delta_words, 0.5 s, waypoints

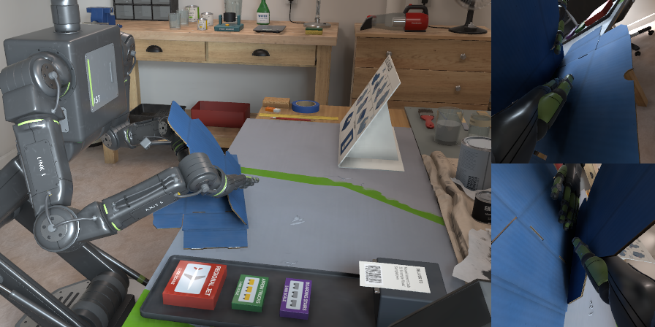R -14 584 1088, 44 89 9, 10 -15 98, 28, tips 55 104 74, 26 143 97, 4 150 106, -17 142 101, -40 122 87. L -129 639 1297, 16 97 -21, -58 26 77, 30, tips 55 -104 74, 27 -144 97, 5 -153 102, -18 -145 98, -40 -122 85. Base. Camera 1324, 0 38 92, 100 0 0

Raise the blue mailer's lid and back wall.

R right 30 up 26 away 3 tipaway 6 ccw 3 tipright 1 open 1t502499500i501500500m500503496r500503496l499503497 L down 2 away 1 tipaway 1 tipleft 1 close 2t499500500i501500500m499503503r500501499l500500500 B500500500
